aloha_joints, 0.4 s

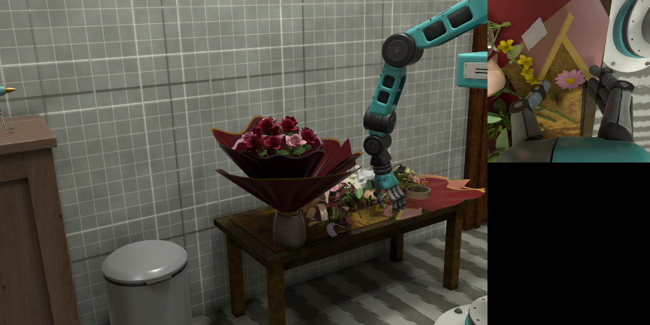R joints -26 108 64 8 16 -159, 398 137 31, -8 -18 -98, -100 -5 9, 56, tips 0 -36 122, 19 35 123, 0 35 124, -19 34 123. Camera -714 1235 604, 86 -43 -25, -46 -89 -6
[-0.449, 1.893, 1.114, 0.139, 0.282, -2.774, 0.53, 0.000, -0.036, 0.122, 0.019, 0.035, 0.123, 0.000, 0.035, 0.124, -0.019, 0.034, 0.123]

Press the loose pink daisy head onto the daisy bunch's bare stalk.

[-0.453, 1.914, 1.091, 0.137, 0.286, -2.770, 0.53, 0.000, -0.036, 0.122, 0.019, 0.035, 0.123, 0.000, 0.035, 0.124, -0.019, 0.034, 0.123]
